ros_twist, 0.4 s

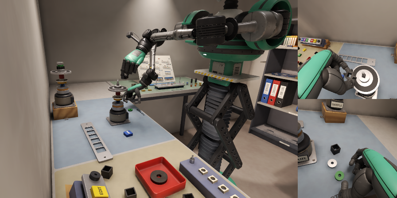R 402 -284 38, 22 27 -94, 76 -65 0, 27, tips 16 18 107, 16 76 107, 6 43 74, -10 41 66, -21 39 59. L 499 -136 245, 22 -26 -94, -76 -65 0, 11, tips 16 -28 124, 15 -62 125, 7 -45 63, -10 -43 56, -22 -42 51. Base. Camera 798 660 408, -46 -83 -31, -88 47 5

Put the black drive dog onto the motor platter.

right_twist: {linear: {x: 0.001, y: 0.000, z: 0.001}, angular: {x: 0.01, y: 0.00, z: 0.00}}
right_gripper: {position: 0.027}
right_thumb: {thumb_x: 0.000, thumb_y: 0.000, thumb_z: 0.000}
right_index: {index_x: 0.000, index_y: 0.000, index_z: 0.000}
right_middle: {middle_x: 0.000, middle_y: 0.000, middle_z: 0.000}
right_ring: {ring_x: 0.000, ring_y: 0.000, ring_z: 0.000}
right_little: {little_x: 0.000, little_y: 0.000, little_z: 0.000}
left_twist: {linear: {x: 0.014, y: -0.019, z: -0.001}, angular: {x: 0.00, y: 0.00, z: 0.00}}
left_gripper: {position: 0.000}
left_thumb: {thumb_x: -0.002, thumb_y: 0.001, thumb_z: 0.000}
left_index: {index_x: 0.000, index_y: -0.001, index_z: 0.001}
left_middle: {middle_x: 0.000, middle_y: 0.000, middle_z: 0.000}
left_ring: {ring_x: 0.000, ring_y: 0.000, ring_z: 0.000}
left_little: {little_x: 0.000, little_y: 0.000, little_z: 0.000}
cmd_vel: {linear: {x: 0.000, y: 0.000}, angular: {z: 0.000}}
